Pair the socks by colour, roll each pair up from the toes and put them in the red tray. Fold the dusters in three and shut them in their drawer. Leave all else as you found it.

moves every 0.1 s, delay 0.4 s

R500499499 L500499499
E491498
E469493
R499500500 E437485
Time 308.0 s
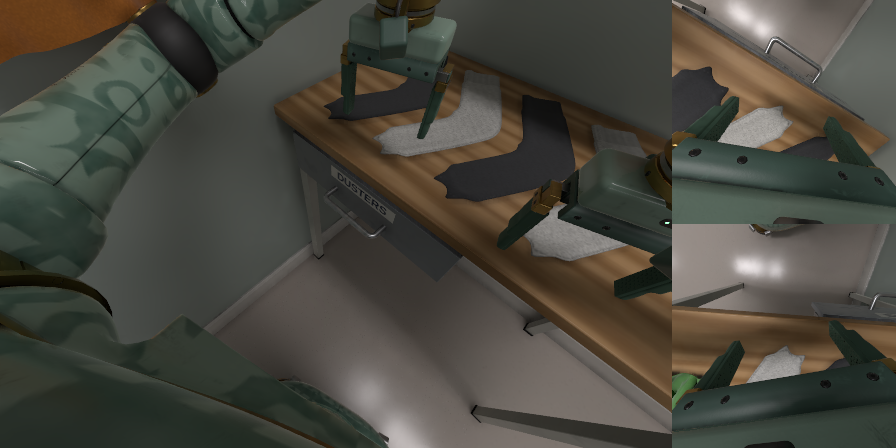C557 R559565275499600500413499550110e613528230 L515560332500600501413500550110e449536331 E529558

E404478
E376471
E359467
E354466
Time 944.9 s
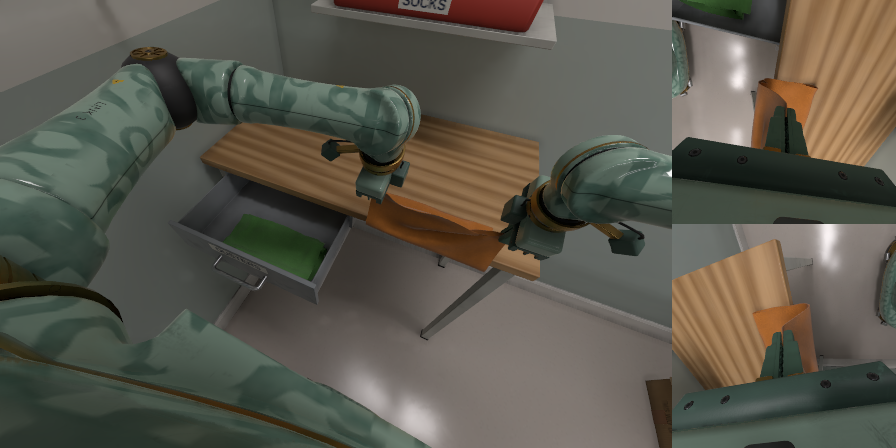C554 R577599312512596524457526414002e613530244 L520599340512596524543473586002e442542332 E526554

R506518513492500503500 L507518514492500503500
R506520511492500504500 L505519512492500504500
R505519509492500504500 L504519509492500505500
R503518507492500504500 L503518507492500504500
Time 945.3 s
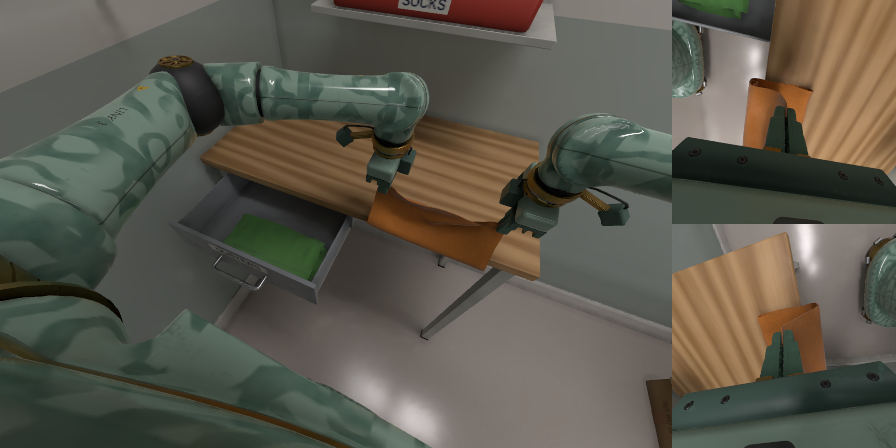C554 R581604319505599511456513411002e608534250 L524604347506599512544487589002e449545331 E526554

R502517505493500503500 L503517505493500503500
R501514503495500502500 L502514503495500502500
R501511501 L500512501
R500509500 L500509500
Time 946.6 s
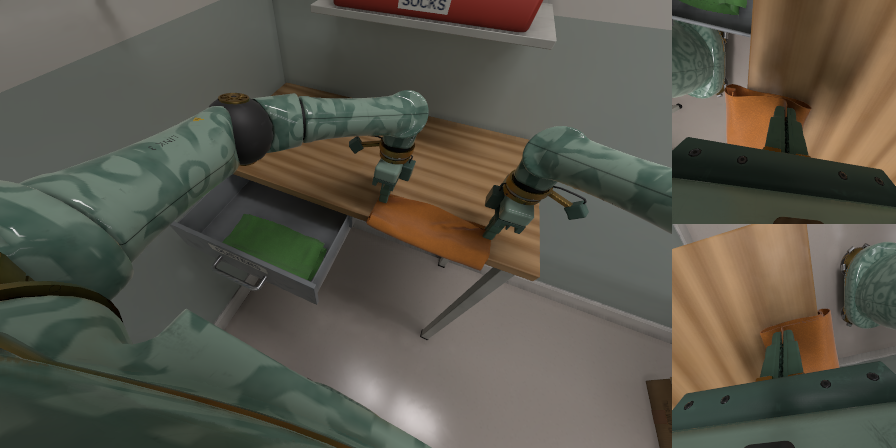C554 R583619324498600495455495411002e598545259 L527619353498600495545505589002e462553327 E526554

R500500502502500499509 L500500502502500499504
R501500503503500498500 L502499503503500498500
R502499504504500498500 L502499503504500498500
R502498504505500498500 L501499503505500498500
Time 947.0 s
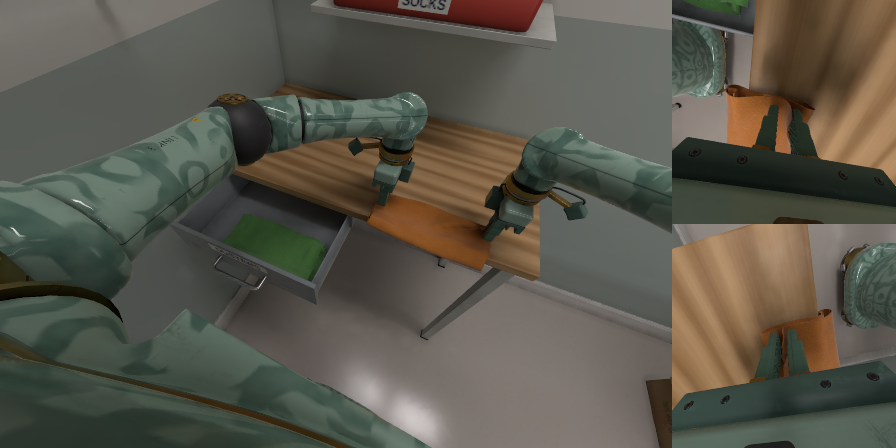C554 R583620325498600496455495411016e598544260 L526620352498600496544505590016e462553327 E526554

R502497503505500498504 L501498503505500498504
R501494502507500497500 L501494502507500497500
R501490501510500496504 L501489502509500495504
R500485500512500495500 L500485501511500494500
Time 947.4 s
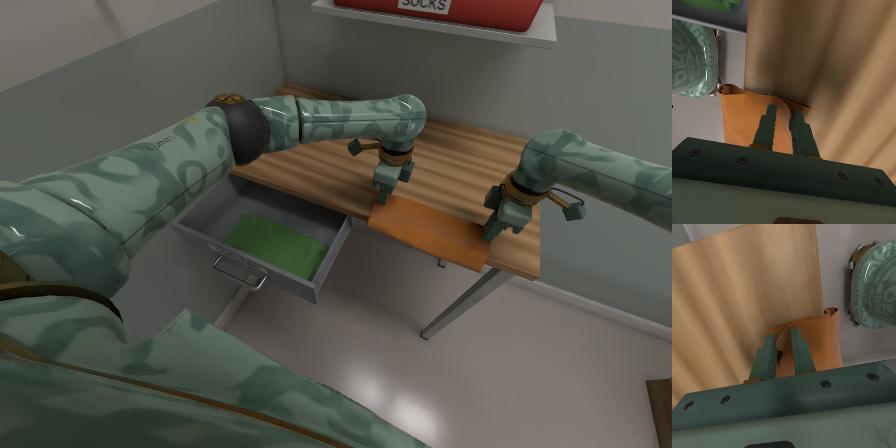C554 R584620326501600501455501411019e599544259 L527620354500600501544499590020e460553327 E526554

R499483499512500494500 L500483499512500495500e482489505
R498486499509500496500 L500486497509500496500
R497490497506500498505 L500489496506500497505
R496490496506500498500 L499490494506500497500
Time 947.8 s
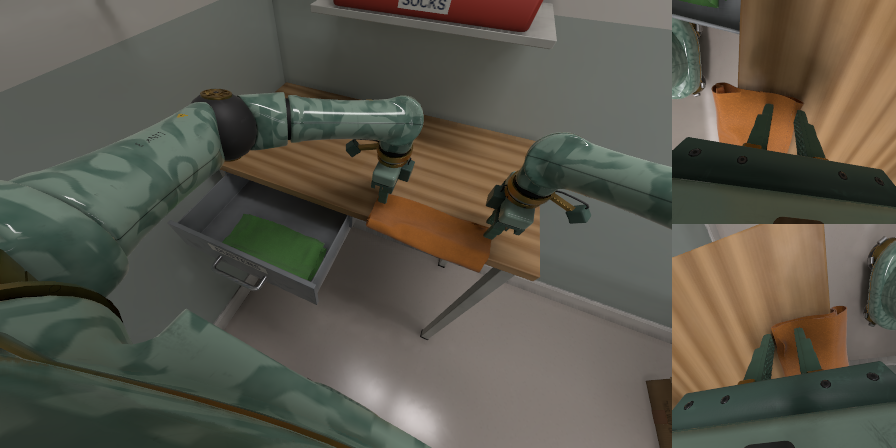C554 R585616327507599514456516412027e603541255 L527616355507599514544485589028e454552329 E526554

R494488494507500496505 L499489492507500497505
R492489491509500495500 L498490489509500496500
R491493489510500495505 L497492486511500495505
R489496485511500495500 L496496482512500494500
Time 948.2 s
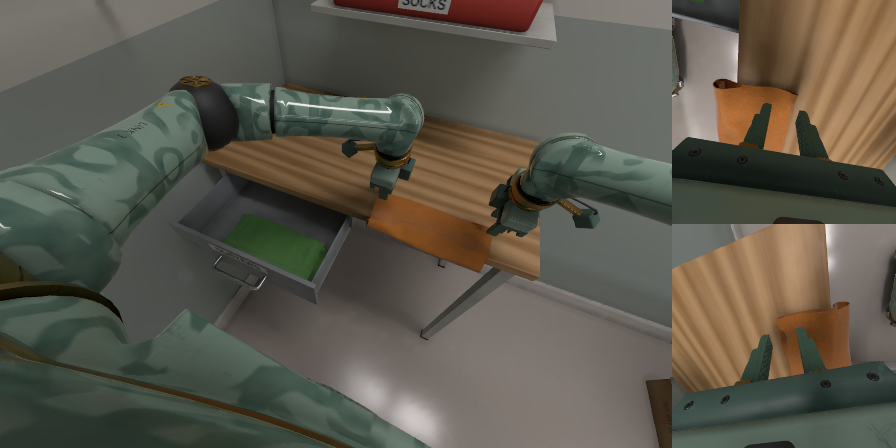C554 R583611326512596525457528414032e607537251 L527611353512596525542472586033e449548330 E526554

R487497482512500494506 L495498480512501494505
R486498480513499494500 L493499478512500494500
R486499479513499494505 L493499478512500494505
R486500481513500494500e501506498 L494499479512500494500
